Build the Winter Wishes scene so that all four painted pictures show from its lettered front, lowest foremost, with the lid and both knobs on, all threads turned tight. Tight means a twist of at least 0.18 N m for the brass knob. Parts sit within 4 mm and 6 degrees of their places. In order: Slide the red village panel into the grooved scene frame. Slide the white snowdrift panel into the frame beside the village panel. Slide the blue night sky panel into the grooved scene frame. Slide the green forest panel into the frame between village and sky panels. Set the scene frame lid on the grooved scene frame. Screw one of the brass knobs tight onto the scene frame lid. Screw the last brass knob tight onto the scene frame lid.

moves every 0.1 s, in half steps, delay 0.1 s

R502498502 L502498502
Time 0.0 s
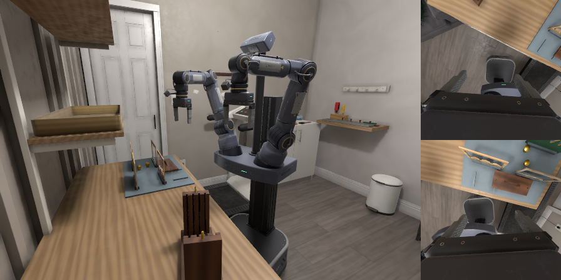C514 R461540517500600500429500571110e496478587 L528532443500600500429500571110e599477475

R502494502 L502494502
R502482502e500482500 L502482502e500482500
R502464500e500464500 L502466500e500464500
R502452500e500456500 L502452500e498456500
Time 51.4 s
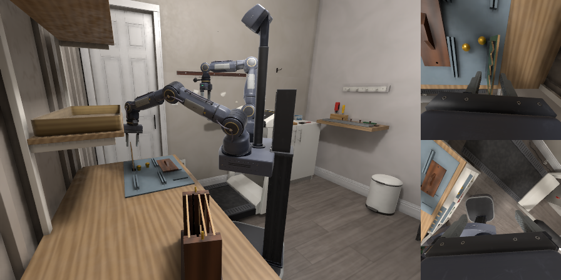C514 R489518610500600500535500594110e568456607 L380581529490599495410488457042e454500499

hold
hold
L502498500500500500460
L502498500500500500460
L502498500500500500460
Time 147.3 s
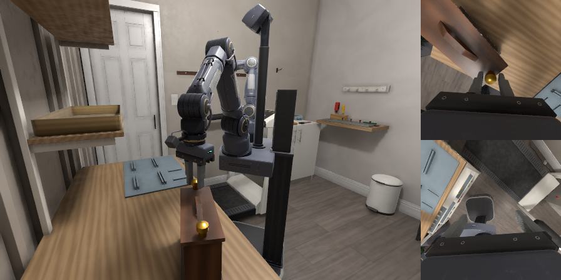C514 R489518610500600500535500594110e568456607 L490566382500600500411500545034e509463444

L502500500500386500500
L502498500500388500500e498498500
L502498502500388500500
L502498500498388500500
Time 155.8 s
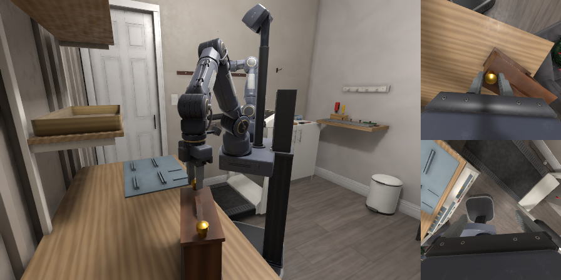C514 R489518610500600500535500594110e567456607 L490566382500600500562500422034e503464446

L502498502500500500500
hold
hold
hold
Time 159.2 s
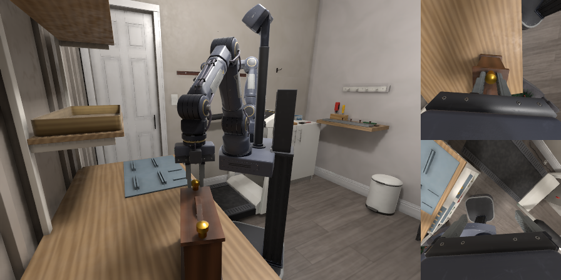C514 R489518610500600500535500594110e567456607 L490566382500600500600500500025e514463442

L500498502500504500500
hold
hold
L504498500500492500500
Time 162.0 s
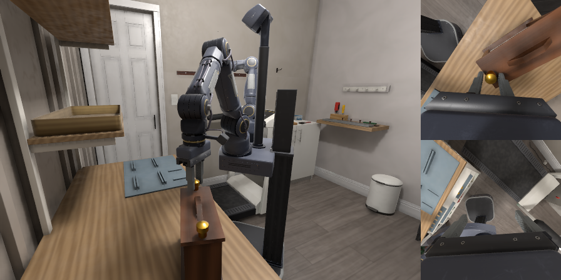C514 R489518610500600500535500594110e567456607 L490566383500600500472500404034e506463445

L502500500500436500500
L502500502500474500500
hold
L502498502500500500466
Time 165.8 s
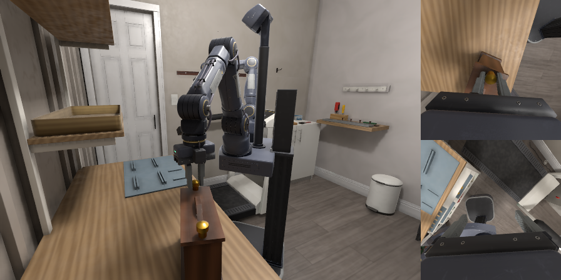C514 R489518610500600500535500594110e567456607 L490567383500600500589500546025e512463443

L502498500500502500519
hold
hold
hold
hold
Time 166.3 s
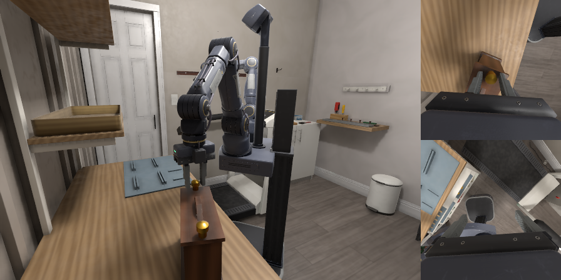C514 R489518610500600500535500594110e567456607 L490566383500600500589500546044e512463443

hold
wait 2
L502482500
L502464502500500500516
L506444510
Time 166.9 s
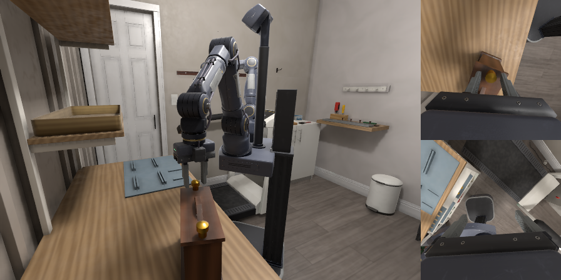C514 R489518610500600500535500594110e567456607 L490563383500600500589499546044e513462444

L509430520
L518428541
L527438563
L533450579
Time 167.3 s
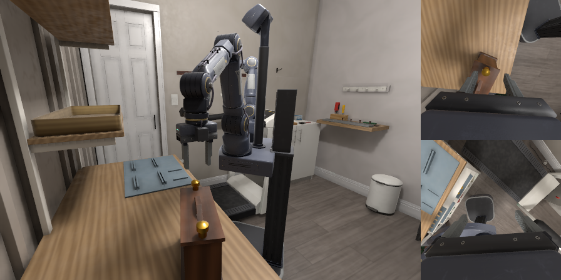C514 R489518610500600500535500594110e567456607 L493549391500600500589500546060e520456456

L534462586e540472586
L535476584500500500500
L533484575
L524490557
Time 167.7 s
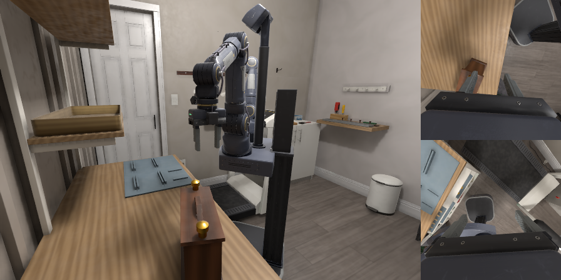C514 R489518610500600500535500594110e567456607 L500543408500600499589500546060e528451473

L516494539
L507498518
hold
hold
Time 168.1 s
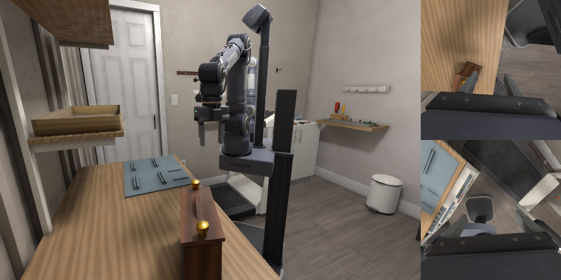C514 R489518610500600500535500594110e567456607 L502543413500600500589500546060e530451478

hold
L502498500
hold
hold
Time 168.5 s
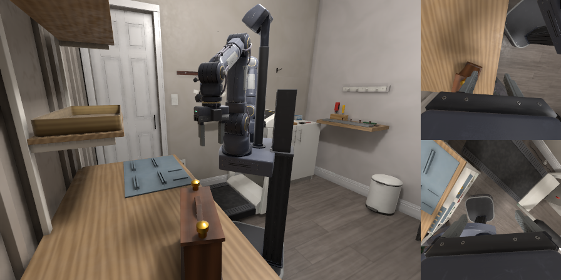C514 R489518610500600500535500594110e567456607 L502542413500600500589500546060e530451478

hold
hold
hold
hold
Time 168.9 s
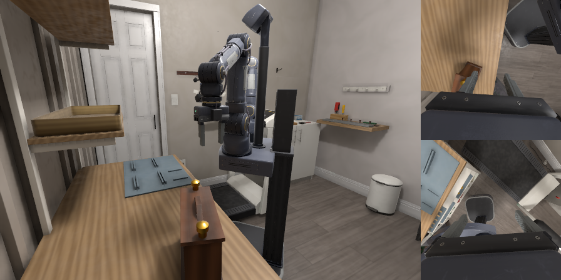C514 R489518610500600500535500594110e567456607 L502542413500600500589500546060e530451478

L502500500
done
